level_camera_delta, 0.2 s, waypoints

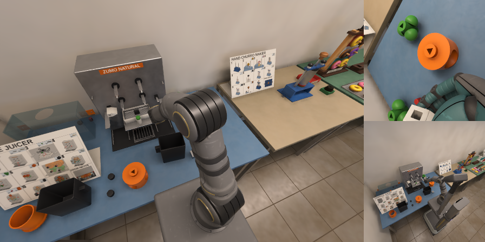R -46 528 566, -5 9 99, 49 87 -6, 20, tips 12 23 105, 18 55 106, 4 56 105. Base. Camera 784, 0 77 64, 100 0 0

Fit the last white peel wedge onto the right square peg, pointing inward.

R470501482508523528485t501509498i500494498m500497499 B500500500
